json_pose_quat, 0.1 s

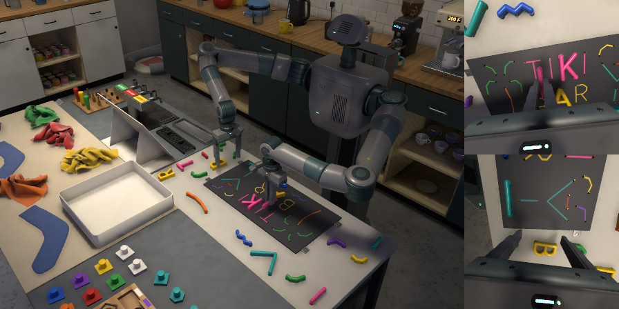R 480 -286 65, 0 1 -100, 99 -11 0, 104. L 545 50 66, -1 1 -100, -1 -100 -1, 10. Base. Camera 1480 905 1171, -54 -62 -57, -75 66 -1
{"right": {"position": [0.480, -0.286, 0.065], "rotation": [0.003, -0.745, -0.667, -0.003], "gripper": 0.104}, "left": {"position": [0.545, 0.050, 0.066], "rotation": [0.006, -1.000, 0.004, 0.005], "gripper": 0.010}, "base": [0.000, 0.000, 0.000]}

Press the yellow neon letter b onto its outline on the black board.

{"right": {"position": [0.494, -0.323, 0.056], "rotation": [0.001, -0.748, -0.664, -0.001]}, "left": {"position": [0.562, 0.019, 0.051], "rotation": [0.003, -1.000, 0.001, 0.000], "gripper": 0.000}}
